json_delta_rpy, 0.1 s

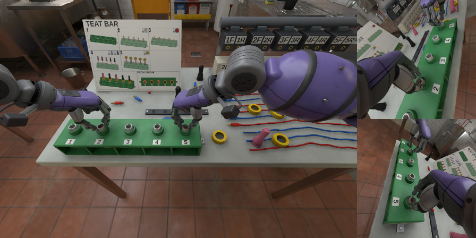R 448 -23 907, 0 0 -100, 39 92 0, 19, tips 15 30 125, 24 64 125, 7 64 125, -10 41 60. L 447 246 906, 0 0 -100, -70 72 0, 20, tips 15 -29 125, 23 -64 126, 7 -64 125, -10 -41 60. Base. Head 0 50. Camera 181 0 1244, 64 0 -77, 0 -100 0

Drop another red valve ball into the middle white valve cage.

{"right": {"grip": 0.22, "ring": {"ring_x": 0.0, "ring_y": -0.4, "ring_z": 1.4}}, "left": {"grip": 0.23, "ring": {"ring_x": 0.0, "ring_y": 0.4, "ring_z": 1.4}}}
